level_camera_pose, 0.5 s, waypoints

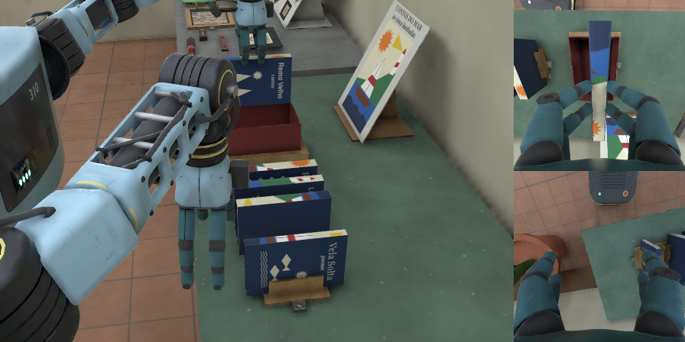R -69 482 572, 0 100 0, 6 0 100, 112, tips 19 -66 131, 19 66 131, -19 66 131, -19 -66 131. L -19 497 1243, 0 100 0, -14 0 99, 15, tips 19 15 129, 19 -16 130, -19 -16 130, -19 15 129. Base. Camera 764, -1 55 84, 100 2 0
R483620393500600500506500600112t500500500i500500500m500500500r500500500 L495624561500600500486500599015t500500500i500500500m500500500r500500500 B500500500

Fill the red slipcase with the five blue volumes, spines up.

L496634568501600499486501599000t500477488i500539473m500539473r500462474
